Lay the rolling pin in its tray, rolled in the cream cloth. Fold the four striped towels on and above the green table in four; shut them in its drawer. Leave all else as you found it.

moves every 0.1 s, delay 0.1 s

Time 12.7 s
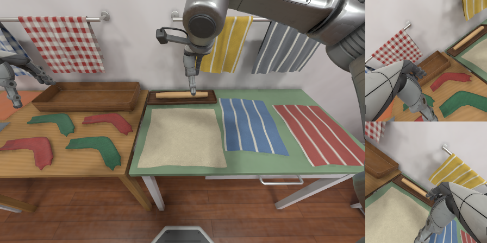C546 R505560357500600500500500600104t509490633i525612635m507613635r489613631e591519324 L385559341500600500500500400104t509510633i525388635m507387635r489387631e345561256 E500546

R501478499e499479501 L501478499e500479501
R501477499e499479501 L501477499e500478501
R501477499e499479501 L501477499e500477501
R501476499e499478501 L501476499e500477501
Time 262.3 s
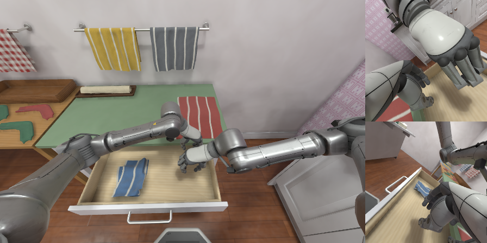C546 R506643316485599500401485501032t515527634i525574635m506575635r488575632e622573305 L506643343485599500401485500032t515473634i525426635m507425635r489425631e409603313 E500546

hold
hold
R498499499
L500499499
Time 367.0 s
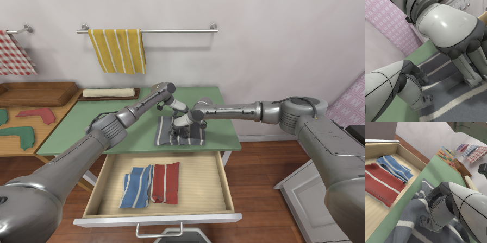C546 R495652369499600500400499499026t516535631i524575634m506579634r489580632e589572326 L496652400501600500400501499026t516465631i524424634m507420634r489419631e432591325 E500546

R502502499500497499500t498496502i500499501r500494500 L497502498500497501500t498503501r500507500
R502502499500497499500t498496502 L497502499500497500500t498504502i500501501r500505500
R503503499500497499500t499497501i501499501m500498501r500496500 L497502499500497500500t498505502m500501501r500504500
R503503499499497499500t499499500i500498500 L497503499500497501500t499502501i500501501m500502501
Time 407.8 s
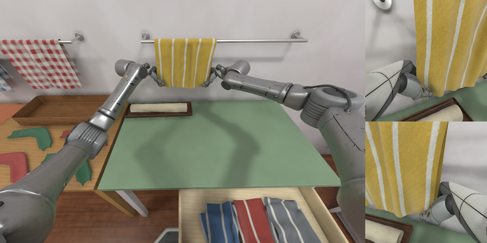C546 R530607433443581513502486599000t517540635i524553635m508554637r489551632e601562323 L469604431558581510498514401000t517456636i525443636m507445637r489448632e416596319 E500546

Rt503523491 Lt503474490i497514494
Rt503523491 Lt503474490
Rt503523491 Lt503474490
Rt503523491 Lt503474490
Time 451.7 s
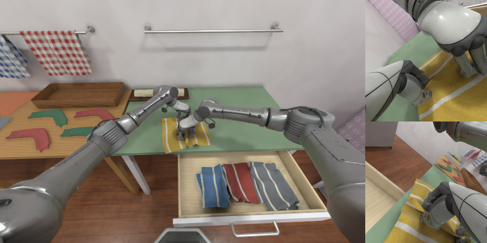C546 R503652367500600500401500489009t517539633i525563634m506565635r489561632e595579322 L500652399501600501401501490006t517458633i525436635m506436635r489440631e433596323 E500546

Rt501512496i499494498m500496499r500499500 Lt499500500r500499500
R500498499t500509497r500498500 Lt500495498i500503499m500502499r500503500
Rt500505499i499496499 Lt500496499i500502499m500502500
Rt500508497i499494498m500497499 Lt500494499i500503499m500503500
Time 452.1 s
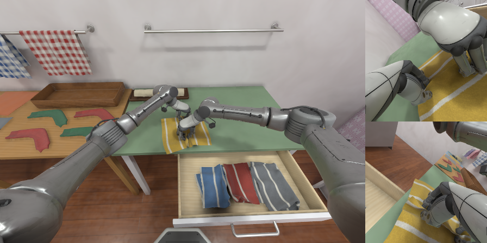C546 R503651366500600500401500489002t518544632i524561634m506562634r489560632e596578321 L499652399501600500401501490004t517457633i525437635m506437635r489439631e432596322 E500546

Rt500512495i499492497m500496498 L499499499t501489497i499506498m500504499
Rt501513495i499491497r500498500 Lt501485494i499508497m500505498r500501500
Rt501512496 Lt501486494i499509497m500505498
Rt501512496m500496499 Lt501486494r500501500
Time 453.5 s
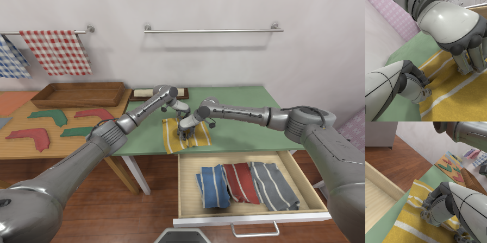C546 R503651366500600500401500489000t518545633i524561636m506561635r489557632e596578321 L499652399501600500401501490000t518454633i525439635m507439635r489443631e432596322 E500546

Rt501515494r500498499 Lt501486494
Rt501515494i498488496 Lt501486494
R500499499t501515494m500494497 L500498499t501486494
R499495499500501500500t501515494 L500495499t501486494
R499491499t501516494 L501490499500501500500t501486494
R498485499500502500500t501516493i499488495 L501485499500502500500t501486494
R497480499500502500500t501516493 L502480498500502501500t501486494
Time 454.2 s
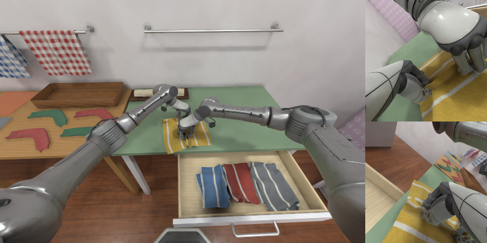C546 R503649366500600500400500490000t518545633i524561636m507560635r489556631e596577321 L500649399501600500400501490000t518454633i525439635m507440635r489443631e432594323 E500546

R497476499501503500500t501516493 L502476498500502501500t501486494
R498474499501503499500t501516494r500499500 L502474499500503500500t501486494
R499474499500503499500t501516494 L502474499t501486494
R499474498500502500500t501516494 L502474498500502500500t501486494
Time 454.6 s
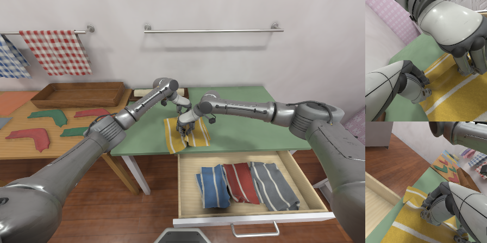C546 R502640366501600501400501494000t518545633i525560635m507560635r489555631e598572322 L500640399500600500400500494000t518454633i525439635m507440635r489443631e432591325 E500546

R499474498t501516494e502485503 L501473498500502500500t501486494
R499474497500501500500t501516494 L501473498500502500500t501486494
R499474497500502500500t501516494 L501473497t501486494
R499474496t501516494 L501473496500501500500t501486494
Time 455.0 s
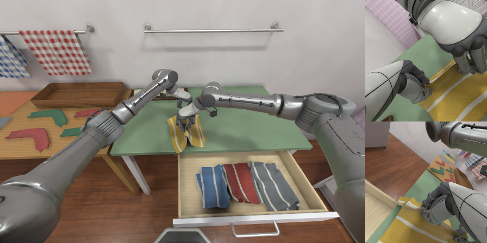C546 R502629366500600500400500496000t518545633i525560636m507561635r489555631e600565322 L501629399500600500400500496000t518454633i525439635m507440635r489443631e430586327 E500546

R500474497499501500500t501516494 L501474496500501500500t501486494
R500474496499501500500t501516493m499493497 L501474496500502500500t501486494
R499474496t501516493 L501474496t501486494
R499474495500501500500t501516493 L501474495t501486494
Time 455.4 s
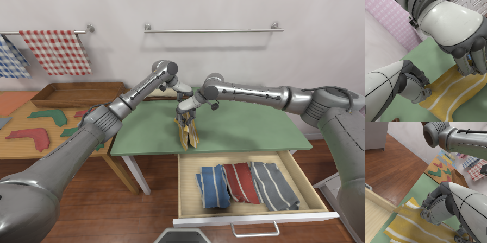C546 R502619365500600500400500498000t518545633i525561636m507561635r489555631e602560322 L502619398500600501400500498000t518454633i525439635m507440635r489443631e429582328 E500546

R499477495500501500500t501516494 L500477495499501500500t501486494
R500481496500501500500t501516494 L500480495t501486494
R500486497500501500500t501516494 L500485497500501500500t501486494
R500490498t501516493 L500491497t501486494
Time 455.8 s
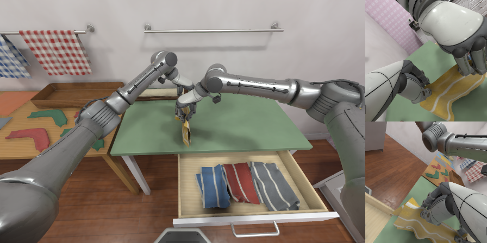C546 R502611364500600500400500500000t518545633i525561636m506560635r489555631e603556322 L502610396500600500400500500000t518454633i525439635m507440635r489443631e429579329 E500546

Rt501516493r500499500 L499495498t501486494
Rt501516493 Lt501486494
Rt501516493 Lt501486494
R499499498t501516494 Lt501486494
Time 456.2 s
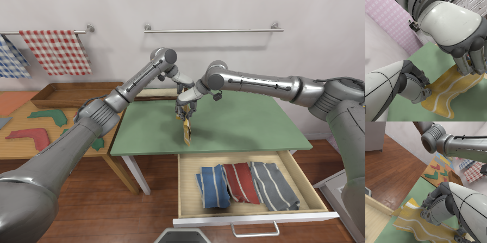C546 R502609363500600500400500500000t518545633i525560636m506560635r489554632e603555322 L502609396500600500400500500000t518454633i525439635m507440635r489443631e429578329 E500546

Rt501516494e498498501 Lt501486494
Rt501516494 Lt501486494
R500499499t501516493 Lt501486494
Rt501516493 Lt501486494
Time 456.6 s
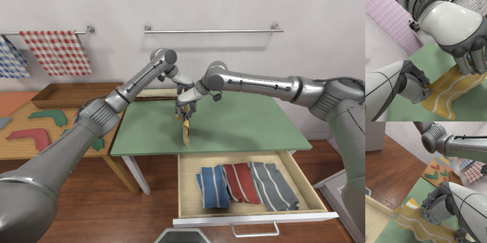C546 R502610363500600500400500500000t518545633i525561636m506560635r489554632e603555322 L502610396500600500400500500000t518454633i525439635m507440635r489443631e429579329 E500546

Rt501516493 L500499499t501486494
Rt501516494 Lt501486494
Rt501516494 Lt501486494
Rt501516494 Lt501486494
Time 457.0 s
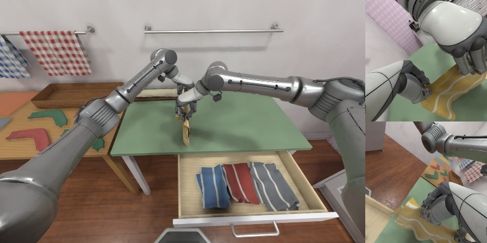C546 R502610363500600500400500500000t518545633i525560636m506560635r489554632e603555322 L502610396500600500400500500000t518454633i525439635m507440635r489443631e429579329 E500546

Rt501516493 Lt501486494
Rt501516493 Lt501486494
Rt501516493 Lt501486494
Rt501516494 Lt501486494
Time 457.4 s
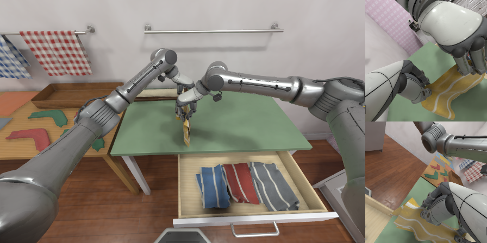C546 R502610363500600500400500500000t518545633i525560635m506560635r489554632e603555322 L502610396500600500400500500000t518454633i525439635m507440635r489443631e429579329 E500546

Rt501516494 Lt501486494
Rt501516494 Lt501486494
Rt501516494 Lt501486494
Rt501516493 Lt501486494
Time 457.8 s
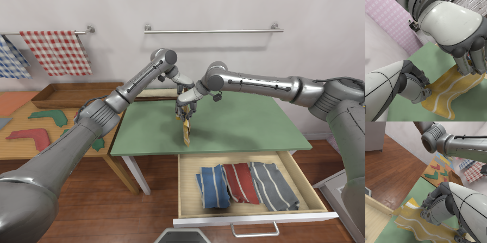C546 R502610363500600500400500500000t518545633i525560636m506560635r489554632e603555322 L502610396500600500400500500000t518454633i525439635m507440635r489443631e429579329 E500546

Rt501516493 Lt501486494
Rt501516493 Lt501486494 B497496500
Rt501516494 Lt501486494 B490485500
Rt501516494 Lt501486494 B481472500
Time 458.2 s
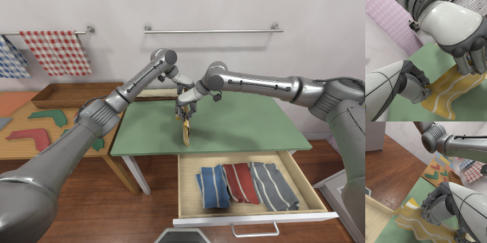C546 R502610363500600500400500500000t518545633i525560635m506560635r489554632e605555321 L502610396500600500400500500000t518454633i525439635m507440635r489443631e431579328 E500546

Rt501516494 Lt501486494 B474461499
Rt501516493 Lt501486494 B471456498
Rt501516493 Lt501486494 B472457499
Rt501516493 Lt501486494 B477465500
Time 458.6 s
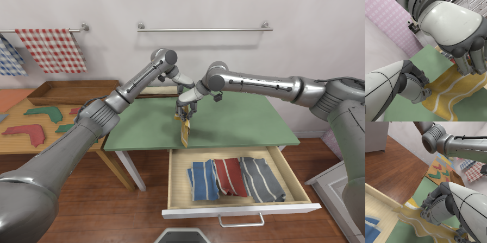C546 R502609363500600500400500500000t518545633i525560636m506560635r489554632e605555321 L502609396500600500400500500000t518454633i525439635m507440635r489443631e430579328 E500546

Rt501516494 Lt501486494 B485478500
Rt501516494 Lt501486494
Rt501516494 Lt501486494
Rt501516493 Lt501486494
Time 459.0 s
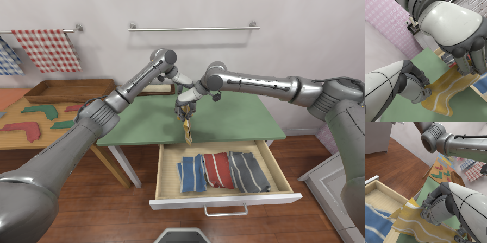C546 R501610364500600500400500500000t518545633i525560636m506560635r489554632e601555324 L501609397500600500400500500000t518454633i525439635m507440635r489443631e427579330 E500546

Rt501516493 Lt501486494
Rt501516493 Lt501486494
Rt501516494 Lt501486494
Rt501516494 Lt501486494
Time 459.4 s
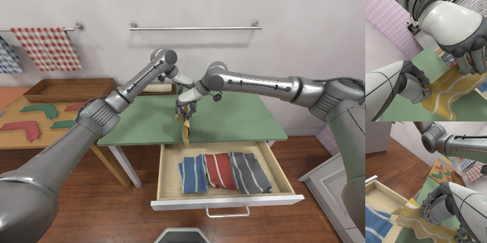C546 R502610363500600500400500500000t518545633i525560635m506560635r489554632e603555322 L502609396500600500400500500000t518454633i525439635m507440635r489443631e429579329 E500546

Rt501516494 Lt501486494
Rt501516494 Lt501486494
Rt501516493 Lt501486494
Rt501516493 Lt501486494
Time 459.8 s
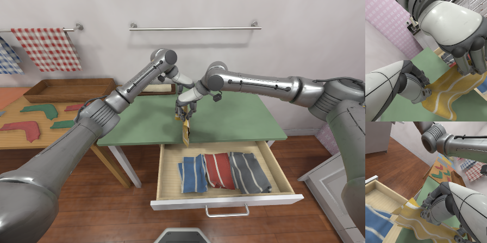C546 R502610363500600500400500500000t518545633i525561636m506560635r489554632e603555322 L502610396500600500400500500000t518454633i525439635m507440635r489443631e429579329 E500546

Rt501516493 Lt501486494
Rt501516494 Lt501486494
Rt501516494 Lt501486494
Rt501516494 Lt501486494
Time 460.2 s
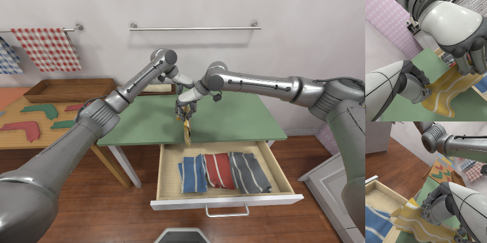C546 R502610363500600500400500500000t518545633i525560635m506560635r489554632e603555322 L502610396500600500400500500000t518454633i525439635m507440635r489443631e429579329 E500546

Rt501516493 Lt501486494
R499499497t501516493 L499499496t501486494
R498499492t501516493 L498499492t501486494
R497499486t501516494 L496499486t501486494
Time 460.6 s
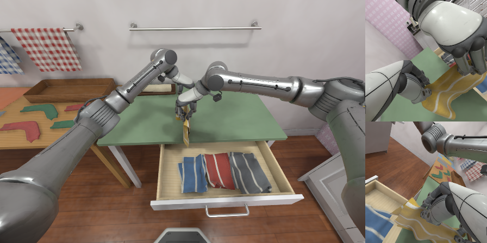C546 R502610363500600500400500500000t518545633i525560635m506560635r489554632e603555322 L502610395500600500400500500000t518454633i525439635m507440635r489443631e428580329 E500546

R495499479t501516494 L495498479t501486494
R494499473t501516494 L494498473t501486494
R493499468t501516493 L493499469t501486494
R492499466t501516493 L492500467t501486494
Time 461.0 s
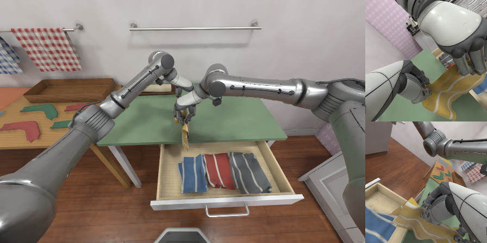C546 R500610354500600500400500500000t518545633i525560636m506560635r489554632e605555321 L500609387500600501400500500000t518454633i525439635m507440635r489443631e420585325 E500546

R492499466t501516493 L492499466t501486494
R492499467t501516494 L492499467t501486494
R492499468t501516494 L491499468t501486494
R492499468t501516494 L492500468t501486494
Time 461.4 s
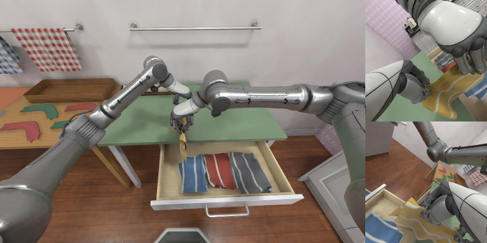C546 R497609341500600500400500500000t518545633i525560635m506560635r489554632e607557320 L497609374500600501400500500000t518454633i525439635m507440635r489443631e411591320 E500546

R492499469t501516494e498502501 L492500469t501486494
R492500469t501516493 L492500469t501486494
R491500470t501516493 L491500470t501486494
R491503469t501516493 L491503469t501486494
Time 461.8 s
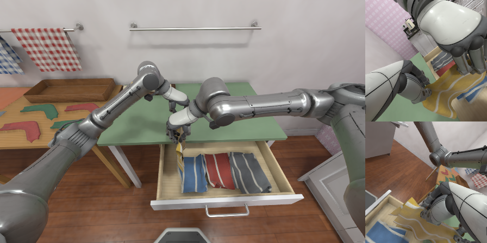C546 R494609329500600500400500500000t518545633i525561636m506560635r489554632e606559321 L494610361500600501400500500000t518454633i525439635m507440635r489443631e405596315 E500546

R491510469t501516494 L491510469t501486494
R491517471t501516494 L491517472t501486494
R494522480t501516494 L494521481t501486494
R496524489t501516493 L496524490t501486494
